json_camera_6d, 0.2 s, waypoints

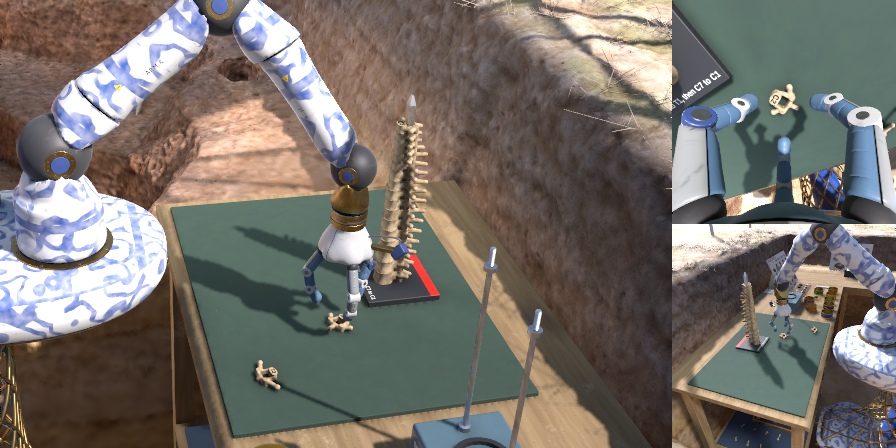R 9 128 1811, -8 87 50, -69 31 -65, 66, tips 0 -41 146, 35 21 146, -36 21 147. Base. Camera 1110, 6 -85 -52
{"arm": {"position": [0.009, 0.128, 1.811], "rotation": [0.717, 0.393, -0.576, -0.693, 0.311, -0.651], "gripper": 0.066, "thumb": [0.000, -0.041, 0.146], "index": [0.035, 0.021, 0.146], "middle": [-0.036, 0.021, 0.147]}, "base": [0.000, 0.000, 0.000]}

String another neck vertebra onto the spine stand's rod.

{"arm": {"position": [0.008, 0.137, 1.816], "rotation": [0.718, 0.392, -0.575, -0.692, 0.312, -0.651], "gripper": 0.058, "thumb": [0.000, -0.036, 0.146], "index": [0.031, 0.019, 0.146], "middle": [-0.032, 0.018, 0.147]}, "base": [0.000, 0.000, 0.000]}
